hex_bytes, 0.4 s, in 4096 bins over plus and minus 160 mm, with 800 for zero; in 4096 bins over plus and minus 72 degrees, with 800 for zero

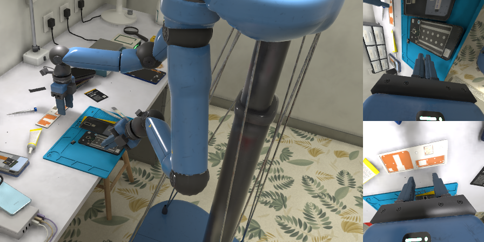R -328 948 1303, 5 100 -2, 29 0 96, 46. L -140 939 1103, -67 71 22, 67 71 -22, 7. Base. Camera 989, 8 59 80, 99 -13 0

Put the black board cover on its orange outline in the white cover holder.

4155CB8457FA75180D293800800800800800800FEA800800800
